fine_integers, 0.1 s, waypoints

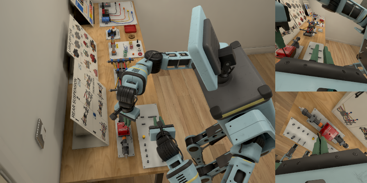R 563 39 156, 0 0 -100, 80 -60 0, 2. L 419 57 188, 1 -96 -28, -100 -1 -1, 16. Base. Camera 603 755 1147, -8 -68 -73, -99 12 0
56289,3869,15566,28086,14062,52,244,41944,5690,18788,14211,-14129,10741,1615,0,0,0

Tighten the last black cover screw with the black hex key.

56281,3878,15042,28763,12614,48,1,41939,5726,18799,14114,-14099,10768,1615,0,58,-1
